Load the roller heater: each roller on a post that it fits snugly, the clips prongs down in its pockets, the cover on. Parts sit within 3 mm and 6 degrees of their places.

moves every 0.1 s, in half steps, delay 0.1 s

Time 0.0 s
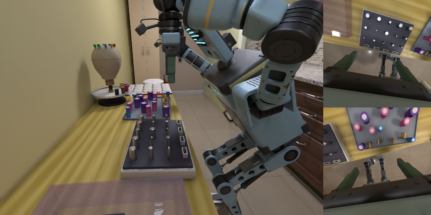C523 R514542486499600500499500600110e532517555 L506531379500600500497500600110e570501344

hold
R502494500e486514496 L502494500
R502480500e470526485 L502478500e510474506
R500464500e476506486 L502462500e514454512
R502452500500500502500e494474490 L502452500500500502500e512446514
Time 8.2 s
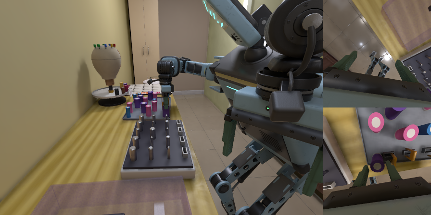C523 R504590464500600500495500600050e534542534 L541554303500600500431500572110e613496275

R500520500
R500510500
hold
hold
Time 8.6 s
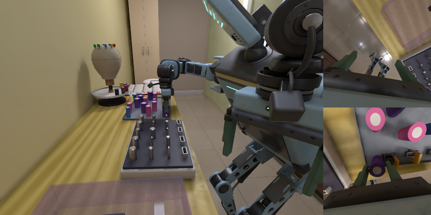C523 R504594464500600500495500600050e535543534 L541554303500600500431500572110e613496275

R500498500500500500486
hold
hold
hold
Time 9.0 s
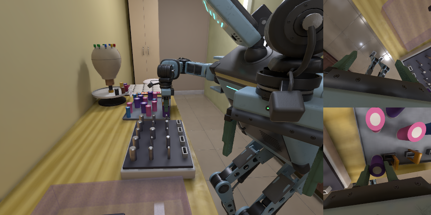C523 R504594464500600500495500600039e535543534 L541554303500600500431500572110e613496275

R500496500
R500478500
R500454500
R499426498
R499408498e488468489 Le498500501
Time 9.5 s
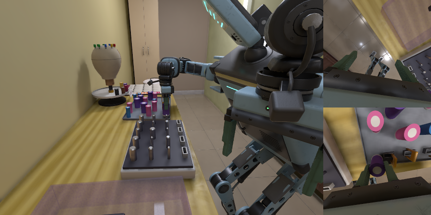C523 R504589464500600500495500600039e535542534 L541554303500600500431500572110e613496275

R497402490e479464481
R493406477e467464470
R484428450e449462451
R474452426
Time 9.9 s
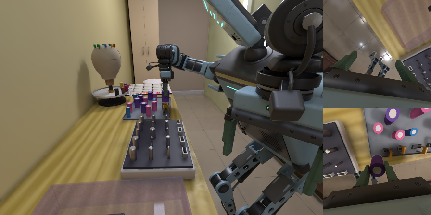C523 R503568461500600500495500600039e530535530 L541554303500600500431500572110e613496275

R469476409
R469492403
R469500403
R470502405e452482417
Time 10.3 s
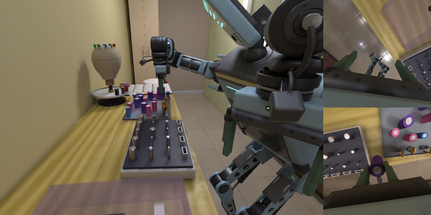C523 R497561442500600500495500600039e515529513 L541554303500600500431500572110e613496275

R469502403
R469500403
R467500403
R467500403
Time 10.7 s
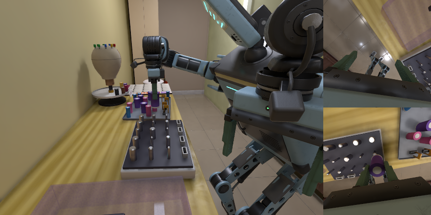C523 R490561421500600500495500600039e505526493 L541554303500600500431500572110e613496275

R469502403
R469502403e488490403
R467500403e495486399
R467500403
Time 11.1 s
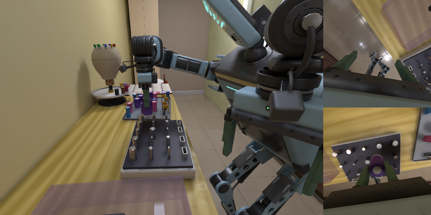C523 R483561399500600500495500600039e501524472 L541554303500600500431500572110e613496275

R468506405
R470512411
R478522438
R488528468
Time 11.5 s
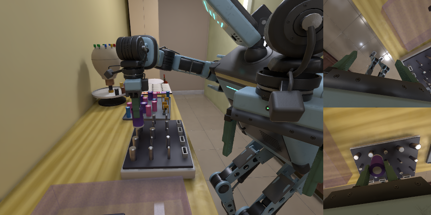C523 R476562378500600501495499600039e502524448 L541554303500600500431500572110e613496275

R495522491
R498510501
R500504500
hold
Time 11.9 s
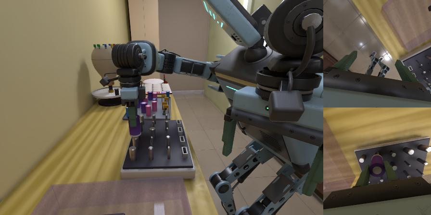C523 R474567374500600500495500600039e503526444 L541554303500600500431500572110e613496275

R500500500
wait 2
R498508501
R498518501
R498522501501500497500
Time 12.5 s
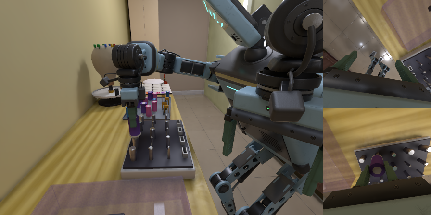C523 R474568374500600500495500600039e503526444 L541554303500600500431500572110e613496275

R498522501
R500528500
R500538500
R500544500
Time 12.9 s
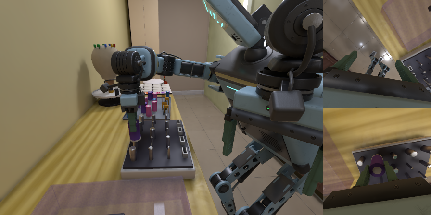C523 R474573374501600501495499600039e502529444 L541554303500600500431500572110e613496275

R500548500
R500546500
R499542498
R499528498
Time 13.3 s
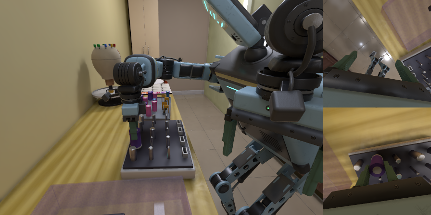C523 R474581375500600501495499600039e501533446 L541554303500600500431500572110e613496275

hold
hold
R499512498
R499506498500500500510
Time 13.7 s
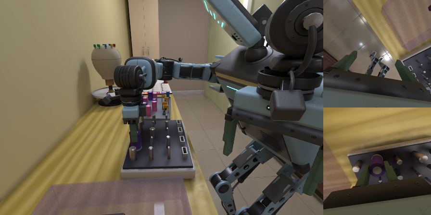C523 R474582375500600500495500600039e501534446 L541554303500600500431500572110e613496275

R499504498500500500509
hold
hold
R500496500
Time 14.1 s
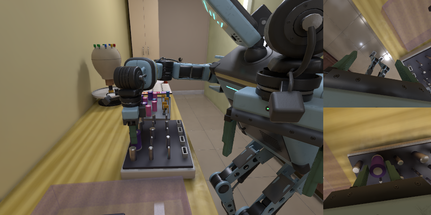C523 R474583374500600501495499600048e501534446 L541554302500600500431500572110e613496275

R500476500
R500450500
R499424504
R500414515500500500493
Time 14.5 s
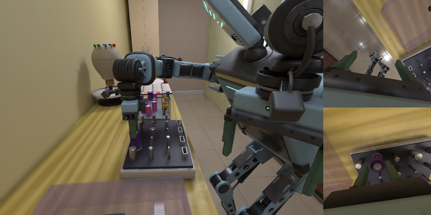C523 R474575374500600500495500600048e501532445 L541554303500600500431500572110e613496275

R503440549
R503476587500502500500
R502502604e488500609
R504512606499504498500e495506609
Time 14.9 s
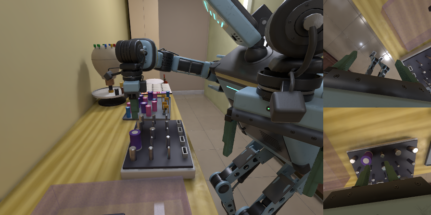C523 R474564388500600500496500600041e501526455 L541554303500600500431500572110e613496275

R506516603e501512602
R506516603502504499500e509512600
R506514603
R506514603500504500500
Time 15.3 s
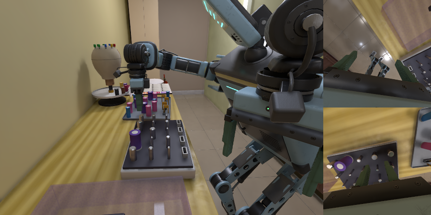C523 R476568411500600500499500600041e501527479 L541554303500600500431500572110e613496275

R504514604
R504514604502502499500
R506516603502504499500
R505516601500504500500e546512584
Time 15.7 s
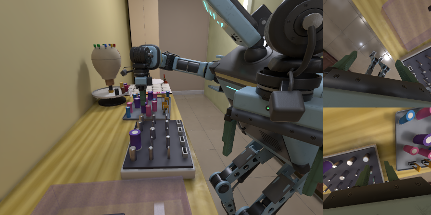C523 R477571434500600500501500600041e507531500 L541554303500600500431500572110e613496275

R504514604500504500500e551508580
R504516604
R504528597502504499500
R504540585
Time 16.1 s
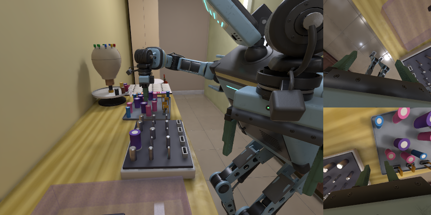C523 R478575457499600500504500600041e518535518 L541554303500600500431500572110e613496275

R503546556
R502544525500500500500
R500528506
R500512500
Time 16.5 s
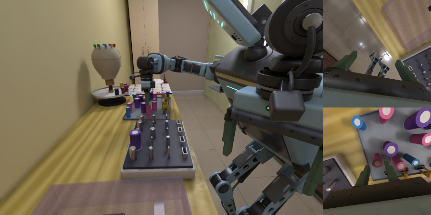C523 R478584468500600500505500600041e526539527 L541554303500600500431500572110e613496275

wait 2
R500500500
hold
R500502500
R500514500
R500526500
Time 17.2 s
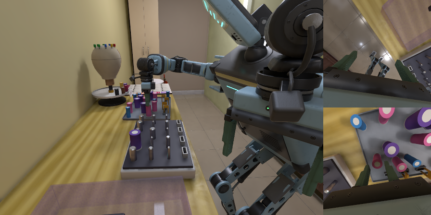C523 R478585467500600501505499600041e526540527 L541554303500600500431500572110e613496275

R500534500
R500534500
R501526502
R501516502
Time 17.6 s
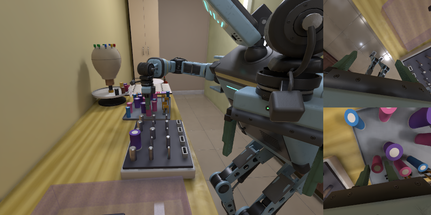C523 R478592467500600501505499600041e526542527 L541554303500600500431500572110e613496275

hold
hold
R500500500500500500486
hold
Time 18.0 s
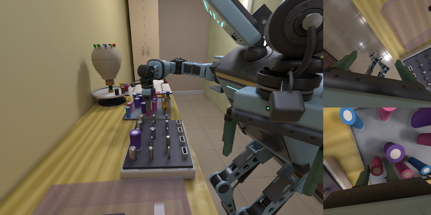C523 R479594468500600501505499600041e527543528 L541554303500600500431500572110e613496275

hold
hold
R500496500
R500474500
R500448500
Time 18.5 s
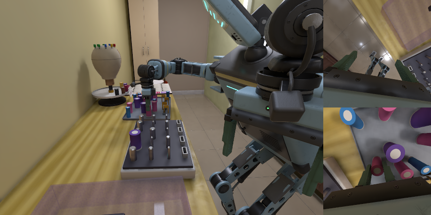C523 R479594468500600501505499600031e527543528 L541554303500600500431500572110e613496275

R499420498e494472496
R499400496e495462491
R500396487
R499404471
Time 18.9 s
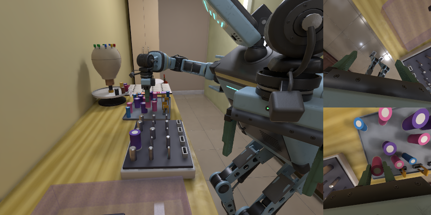C523 R478577467499600500505500600031e526537526 L541554303500600500431500572110e613496275

R495434439500498500500
R494464409500496500500
R494486395500496500500e447478427
R494498391500496500500e452476423
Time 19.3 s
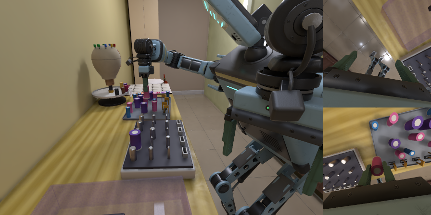C523 R478562455500600500503500600031e517531516 L541554303500600500431500572110e613496275

R494500391500496500500
R493500391500496500500
R493502391498496501500
R493502393498496501500
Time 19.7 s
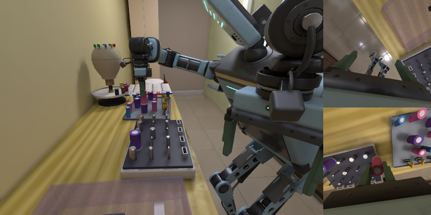C523 R476561430500600501500499600031e507527497 L541554303500600500431500572110e613496275

R496500394500494500500
R495502392
R495506392499496503500e489488401
R493516399499496503500
